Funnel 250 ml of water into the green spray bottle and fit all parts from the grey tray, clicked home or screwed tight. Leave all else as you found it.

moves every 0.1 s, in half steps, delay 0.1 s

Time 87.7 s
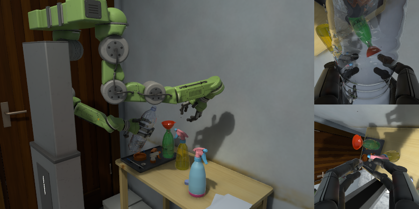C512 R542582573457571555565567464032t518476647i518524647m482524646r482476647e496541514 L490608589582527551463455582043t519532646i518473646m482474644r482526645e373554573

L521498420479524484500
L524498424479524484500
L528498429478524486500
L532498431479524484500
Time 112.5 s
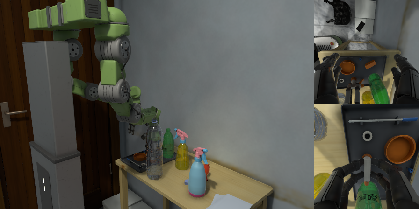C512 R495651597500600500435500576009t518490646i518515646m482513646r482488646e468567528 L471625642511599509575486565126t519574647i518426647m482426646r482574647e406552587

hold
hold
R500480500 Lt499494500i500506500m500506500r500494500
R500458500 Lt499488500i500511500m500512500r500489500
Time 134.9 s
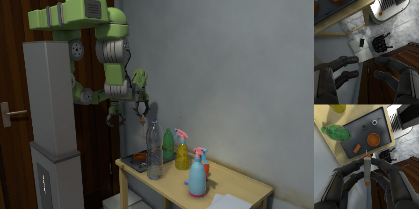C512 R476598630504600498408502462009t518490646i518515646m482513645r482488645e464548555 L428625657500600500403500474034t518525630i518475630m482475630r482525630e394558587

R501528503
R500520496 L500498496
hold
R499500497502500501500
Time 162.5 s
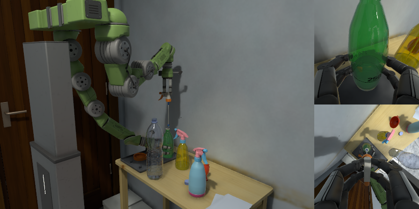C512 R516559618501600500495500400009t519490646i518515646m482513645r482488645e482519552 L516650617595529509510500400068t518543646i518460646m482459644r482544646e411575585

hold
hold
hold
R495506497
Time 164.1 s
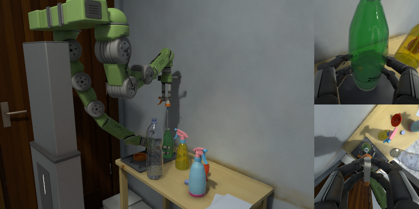C512 R515568617501600499495500400009t519490646i518515646m482513645r482488645e481525551 L516650617595529509510500400068t518543646i518460646m482459644r482544646e411575585

R499554497498500499500
R498564499
R498568499
R498564499
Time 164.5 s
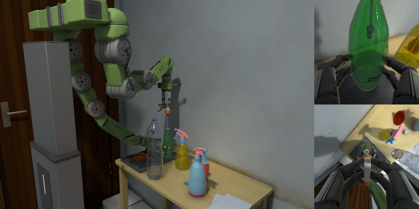C512 R515580618501600498495498400009t519490646i518515646m482513645r482488645e481532551 L516650617595529509510500400068t518543646i518460646m482459644r482544646e411575585

R499554497
R499540497
R499522497
hold
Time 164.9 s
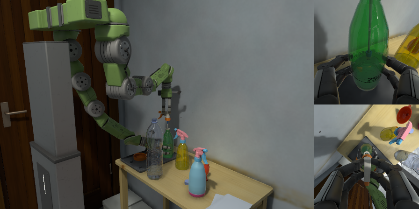C512 R515590618501600498495498400009t519490646i518515646m482513645r482488645e481538550 L516650617595529509510500400068t518543646i518460646m482459644r482544646e411575585

R497498498
Lm500532493r500465492
hold
hold
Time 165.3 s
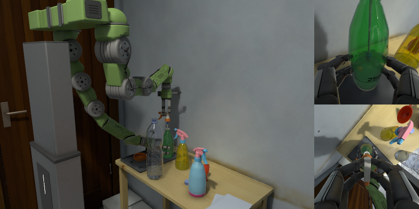C512 R515591618501600499495499400009t519490646i518515646m482513645r482488645e480539549 L516650617595529509510500400068t518543646i518460646m482459644r482544646e411575585

R500498500
hold
hold
hold
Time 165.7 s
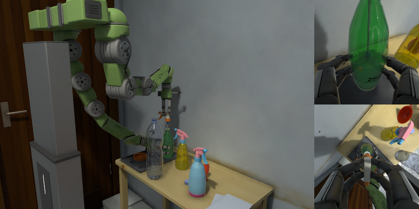C512 R515591618501600499495499400009t519490646i518515646m482513645r482488645e481539550 L516650617595529509510500400068t518543646i518460646m482459644r482544646e411575585

R499516497
R499534497
R499542497
R499540497
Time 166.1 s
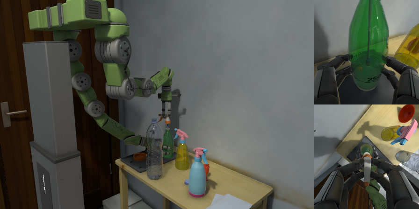C512 R515595618501600499495499400009t519490646i518515646m482513645r482488645e481541550 L516650617595529509510500400068t518543646i518460646m482459644r482544646e411575585

R499534497 Lt500476496i500534486m500534486r500463491
R497526496
R499518497500500500500
R498514499
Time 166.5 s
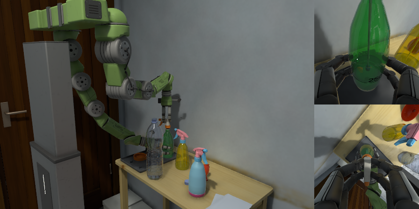C512 R515602618501600498495498400009t519490646i518515646m482513645r482488645e480544549 L516650617595529509510500400067t518543646i518461643m482460642r482544646e411575585

R498512499
R497512496 Lt500475496i500531489m500532488r500462490
R497514496
R498518495
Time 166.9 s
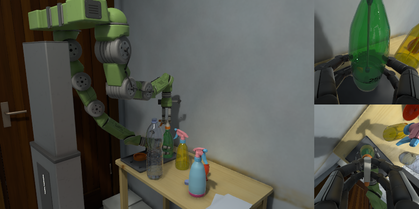C512 R515604618501600499495499400009t519490646i518515646m482513645r482488645e481545549 L516650617595529509510500400067t518543646i518461642m482460641r482544646e411575585

R498518495
R497518494
hold
hold
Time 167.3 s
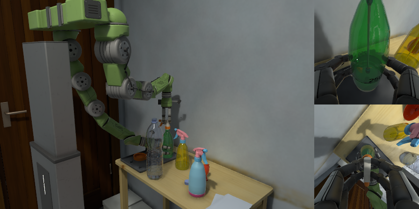C512 R515604618501600499494499400009t519490646i518515646m482513645r482488645e481545550 L516650617595529509510499400067t518543646i518460642m482460641r482544646e412575585

R498498492
R498478492
R499458497
R498446499
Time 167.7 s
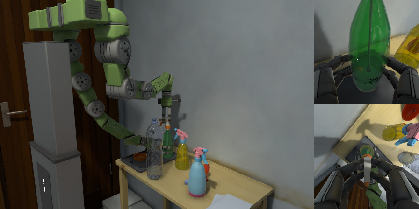C512 R515601618501600498494498400009t519490646i518515646m482513645r482488645e480544549 L517650617595529509509500400067t518543646i518461642m482460640r482544646e411575585

R497448496
R497456496
R499472497
hold
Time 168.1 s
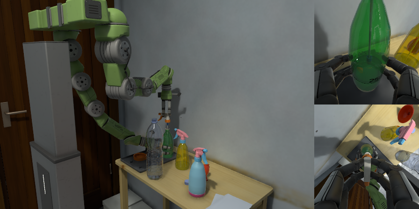C512 R515592618501600499494499400009t519490646i518515646m482513645r482488645e481540549 L516650617595529509510500400067t518543646i518461642m482460640r482544646e411575585

R498498499
hold
hold
hold
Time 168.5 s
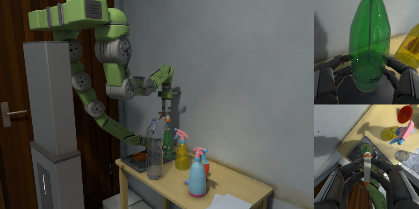C512 R515591618501600498494499400009t519490646i518515646m482513645r482488645e481539550 L516650617595529509510500400067t518543646i518461642m482460640r482544646e411575585

R497518496
R497536494
R497544494
R497538496
